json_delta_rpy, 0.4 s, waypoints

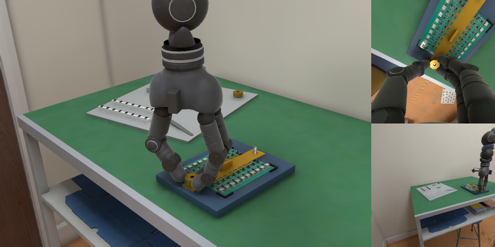R 685 -279 823, 0 0 -100, 63 -78 0, 14, tips 0 -19 176, 15 18 178, -15 19 178. Camera 390 -819 1189, 43 80 -41, 87 -50 -5

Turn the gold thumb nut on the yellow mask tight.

{"arm": {"position": {"x": 2.7, "y": 0.9, "z": 0.1}, "rotation": {"roll": -0.2, "pitch": -0.3, "yaw": -45.6}, "grip": 0.00, "thumb": {"thumb_x": 0.0, "thumb_y": 4.6, "thumb_z": -2.1}, "index": {"index_x": 0.0, "index_y": -5.9, "index_z": -2.2}, "middle": {"middle_x": 0.0, "middle_y": -3.0, "middle_z": -1.0}}}
